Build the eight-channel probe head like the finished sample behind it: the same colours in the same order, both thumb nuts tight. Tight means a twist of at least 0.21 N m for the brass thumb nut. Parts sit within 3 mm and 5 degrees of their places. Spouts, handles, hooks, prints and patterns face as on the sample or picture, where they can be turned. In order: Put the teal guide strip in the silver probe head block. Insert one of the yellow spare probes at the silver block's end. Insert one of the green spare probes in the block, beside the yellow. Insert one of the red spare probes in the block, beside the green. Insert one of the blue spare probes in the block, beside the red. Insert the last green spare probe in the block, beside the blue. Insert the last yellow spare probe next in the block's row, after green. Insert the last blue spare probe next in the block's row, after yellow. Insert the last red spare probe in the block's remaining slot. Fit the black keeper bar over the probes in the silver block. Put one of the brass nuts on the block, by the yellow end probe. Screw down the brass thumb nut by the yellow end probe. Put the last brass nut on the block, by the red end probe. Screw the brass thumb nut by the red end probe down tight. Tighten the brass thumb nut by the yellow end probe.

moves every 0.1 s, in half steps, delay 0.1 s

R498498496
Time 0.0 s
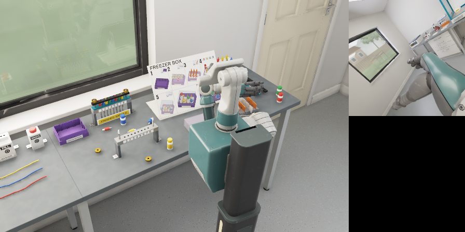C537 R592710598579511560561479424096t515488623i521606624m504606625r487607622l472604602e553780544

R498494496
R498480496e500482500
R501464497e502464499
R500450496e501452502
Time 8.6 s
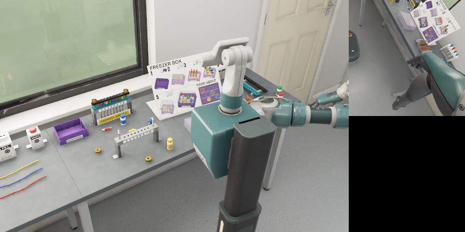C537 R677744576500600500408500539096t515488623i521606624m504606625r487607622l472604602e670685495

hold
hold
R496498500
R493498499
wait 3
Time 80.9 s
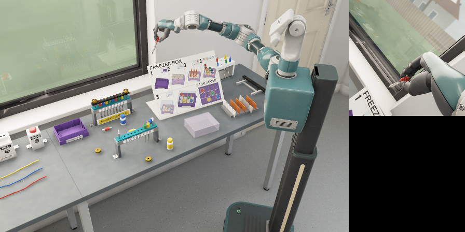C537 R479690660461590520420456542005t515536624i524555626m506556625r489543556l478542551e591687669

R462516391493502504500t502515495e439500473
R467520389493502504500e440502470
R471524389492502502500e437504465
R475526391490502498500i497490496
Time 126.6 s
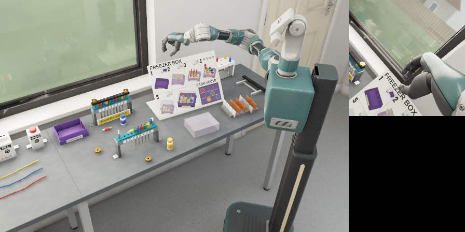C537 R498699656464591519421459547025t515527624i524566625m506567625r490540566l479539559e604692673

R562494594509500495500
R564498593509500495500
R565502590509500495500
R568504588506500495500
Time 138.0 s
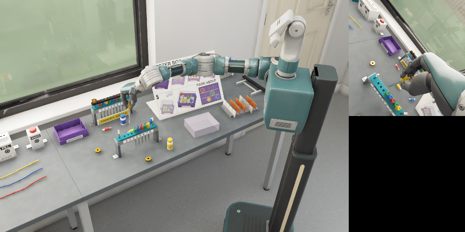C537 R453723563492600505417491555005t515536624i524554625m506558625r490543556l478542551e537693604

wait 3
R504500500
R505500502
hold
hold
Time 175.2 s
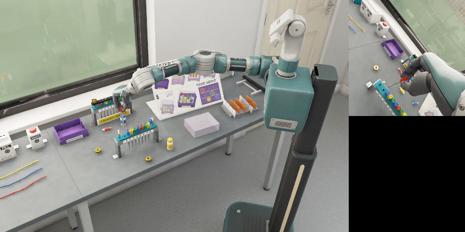C537 R446722558493600506417491555005t514536624i524555625m506556626r490543556l478542551e536684594

hold
hold
R503500501
R505500502
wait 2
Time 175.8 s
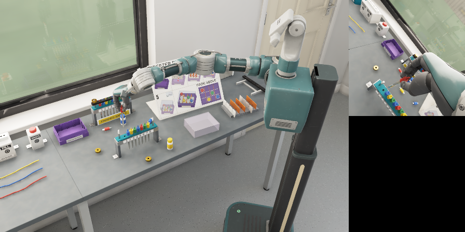C537 R446723559493600506417491555005t514536624i524555625m506556626r490543556l478542551e536684594

hold
Rt502514495l501499501
Rm499494497
hold
Rl501499501
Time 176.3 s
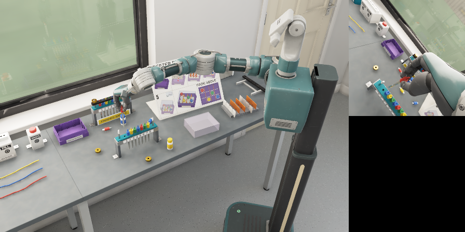C537 R446723559493600506417491555005t514536624i524555625m506556626r490543556l478542551e536684594

hold
hold
hold
hold
hold
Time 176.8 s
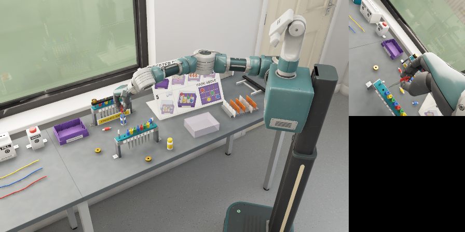C537 R446723559493600506417491555005t514536624i524555625m506556626r490543556l479541552e536684594

R502514499
R502532499
R502552499
R502558499
R504550500
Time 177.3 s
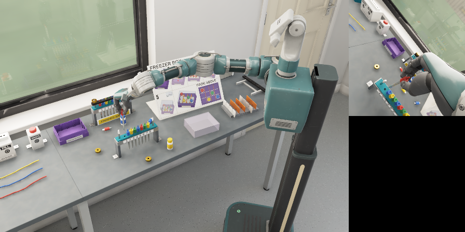C537 R446730559493600506417491555005t514536624i524555625m506556626r490543556l479541552e536689595

R503538501
R502540499
R504552498
R504562498
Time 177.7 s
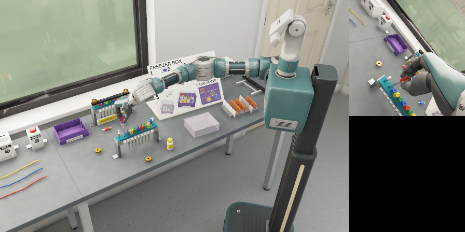C537 R446740559493600506417491555005t514536624i524555625m506556625r490543556l479541552e536695595

R502566499
R502566499e503532489
R504562498e504526491
R504546498
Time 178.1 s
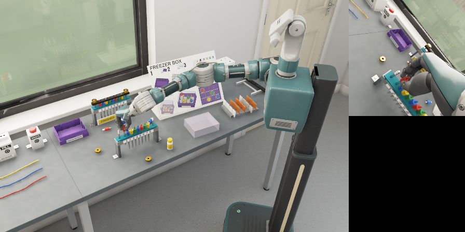C537 R446753559493600506417491555005t514536624i524555625m506556625r490543556l479541552e537701594

R504528498
R503510496
hold
hold
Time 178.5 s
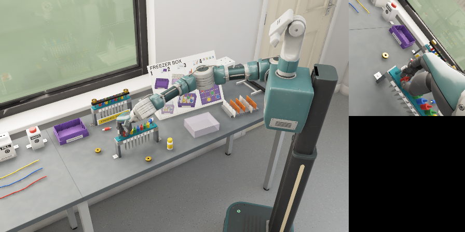C537 R446759559492600506417490555004t514536624i524555625m506557625r490543556l479541552e537703593

Rt501507498i499497499m500497499l500499501
Rt500499500i500499500m500499500l500500501
Ri500501500m500501500l500501500
Rt500498500i500501500m500502500l500501500
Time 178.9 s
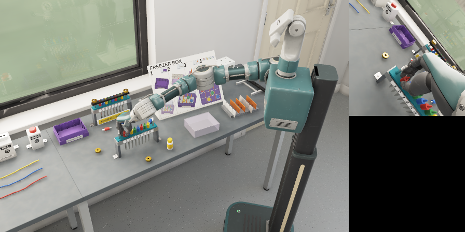C537 R446759559492600506417490555007t514535624i524556626m506557626r490543556l478541552e537703593

Rt500498500i500502500m500502500
Rt500497500i500503500m500503500
Rt500492500i500511499m500509499r500499504l501499502
Rt501493500i499511499m500511499r500499503l501498503
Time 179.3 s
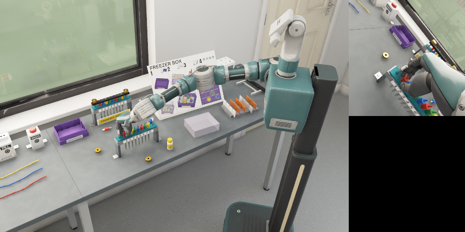C537 R446759559493600506417491555015t514531624i524560625m506562626r490543556l478541553e537703593

Ri499508500m501507500r500498507l500499502
Rm501502500r500499504l501498503
R503490501l501499503
R503474501m500499500r500500502
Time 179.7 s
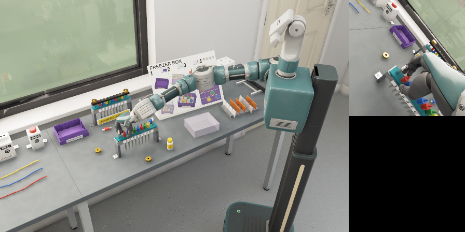C537 R446758559493600506417491555028t515526624i523568625m506569625r490541562l479538557e537703593

R502450499r500500502l500500502
R502426499r500500502
R506408503r500500502l500500501
R513398511l500501501e499448525
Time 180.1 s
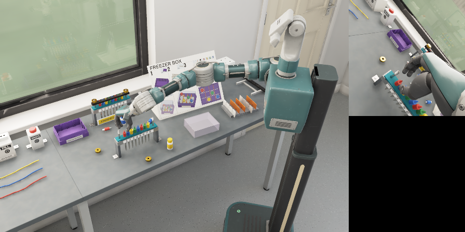C537 R446745559493600506417491555028t515526624i523568625m506568625r490541565l479538558e537697595

R525400523500498500500e502446546
R538404539500494500500
R553416554499490503500
R564428563499486507500
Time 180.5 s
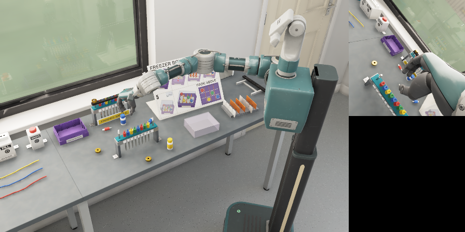C537 R453725566491599505415490552027t515526624i523568625m506568625r490541565l479539559e539687610

R571436567500486513500
R574440570501484520500e553482619
R574444570503484523500e567482621
R577448570504484525500
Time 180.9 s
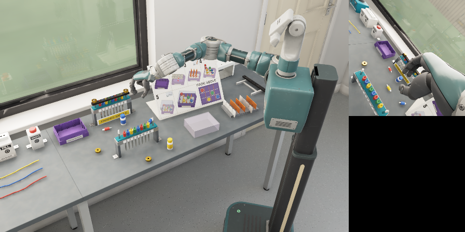C537 R467712581477597504412478542027t515526624i523568625m506568625r490541566l479539559e550683635

R576450569506482524500
R576450569508482520500
R576452569510482515500
R577454570513482507500e595488575
